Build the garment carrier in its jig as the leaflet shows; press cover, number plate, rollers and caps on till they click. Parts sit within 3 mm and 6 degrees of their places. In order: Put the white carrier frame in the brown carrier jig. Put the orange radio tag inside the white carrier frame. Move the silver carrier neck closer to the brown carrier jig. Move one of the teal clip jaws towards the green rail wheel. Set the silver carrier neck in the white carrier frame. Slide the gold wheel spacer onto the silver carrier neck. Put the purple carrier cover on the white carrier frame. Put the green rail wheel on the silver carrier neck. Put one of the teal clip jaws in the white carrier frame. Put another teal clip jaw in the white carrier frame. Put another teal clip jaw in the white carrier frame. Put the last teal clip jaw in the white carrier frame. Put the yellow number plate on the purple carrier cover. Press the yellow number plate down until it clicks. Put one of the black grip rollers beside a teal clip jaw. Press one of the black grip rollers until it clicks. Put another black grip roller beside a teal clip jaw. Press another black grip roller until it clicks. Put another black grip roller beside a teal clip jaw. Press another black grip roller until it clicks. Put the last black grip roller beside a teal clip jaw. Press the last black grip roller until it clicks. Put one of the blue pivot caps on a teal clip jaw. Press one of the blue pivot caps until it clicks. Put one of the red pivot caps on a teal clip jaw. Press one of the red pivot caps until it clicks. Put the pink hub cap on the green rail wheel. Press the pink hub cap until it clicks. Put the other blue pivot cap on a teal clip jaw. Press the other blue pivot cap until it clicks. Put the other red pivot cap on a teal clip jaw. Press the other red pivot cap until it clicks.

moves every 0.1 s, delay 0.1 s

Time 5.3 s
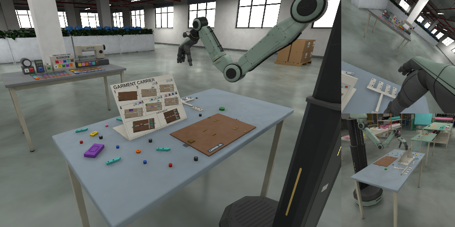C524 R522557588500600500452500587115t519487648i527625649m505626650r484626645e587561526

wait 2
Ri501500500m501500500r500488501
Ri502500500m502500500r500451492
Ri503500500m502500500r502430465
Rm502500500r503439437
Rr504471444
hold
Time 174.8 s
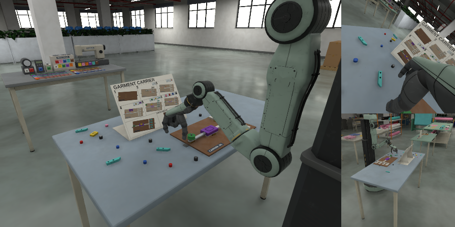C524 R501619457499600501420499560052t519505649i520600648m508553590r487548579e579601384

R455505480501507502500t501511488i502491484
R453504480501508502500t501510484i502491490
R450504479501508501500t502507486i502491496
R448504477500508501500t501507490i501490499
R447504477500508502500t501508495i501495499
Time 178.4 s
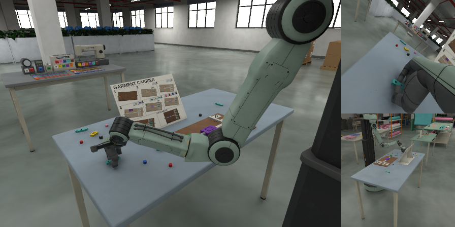C524 R435638428496600506449493586002t522540627i525569630m508553586r487548576e541595391

R506478506i501495498m500500496r500500497
R519475519i501494498m500500496r500501497
R533479534500499500500m500500496r500501497
R543487541
R547494542500499500500t501506498m500500497r500501497
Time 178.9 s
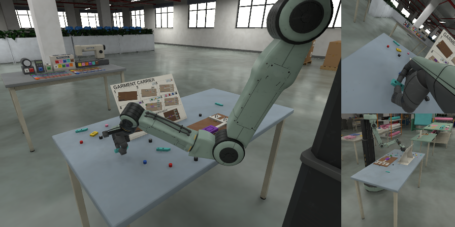C524 R445628439496600506448493585001t523540628i525568631m508553579r487549571e546596393

R548499540
R549500539500499500500m500501498r500501498
R550500537m500501498r500501498
R552500536501499499500
R553500534
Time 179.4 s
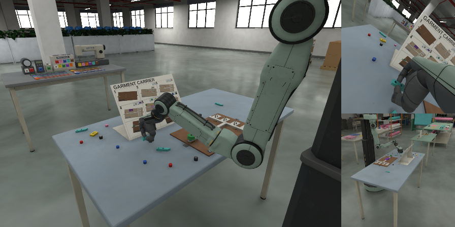C524 R473627461495600505446493584002t523540628i525568631m508554576r487551568e564600394

R553501532
R553501530500499500500
R553500528
R552500526501500499500
R552501524501500499500
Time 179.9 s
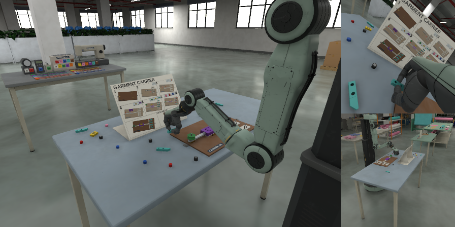C524 R503627478495600505445493583002t523540628i525568631m508554576r487551567e575601389

R552500522501499499500
R553500521
R553500520
R554500518500499499500
R554500517
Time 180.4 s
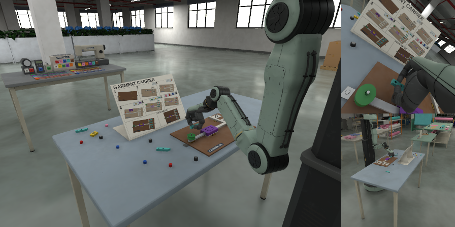C524 R532627490495600506443492582002t523540628i525568631m508554576r487551567e577601386

R555500516
R555501514500499499500
R557501513
R560500512
R562500510499499499500
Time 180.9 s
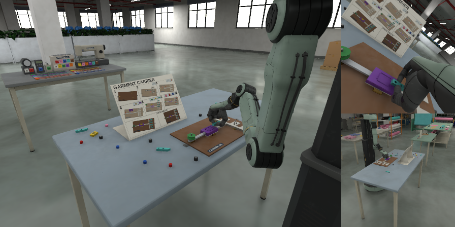C524 R564627498495600506442492581002t523540628i525568631m508554576r487551567e577601392

R562500508
R562500507500499499500
R561501505
R549502503
R533503501
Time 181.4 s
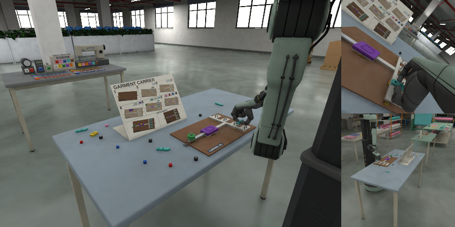C524 R598627502494600506440492580002t523540628i525568631m508554576r487551567e584599403

R516503500499499499500
hold
hold
hold
R500500500500501499500
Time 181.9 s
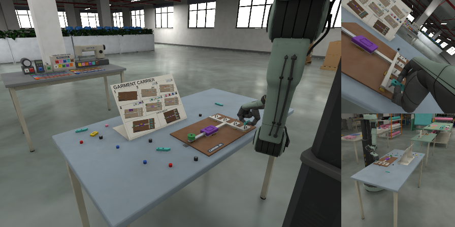C524 R604628502495600505439493579002t523540628i525568631m508554576r487551567e588598407

R499502500501501499500
R499504500502502499500
R499505500
R500505500501500499500
R500506500
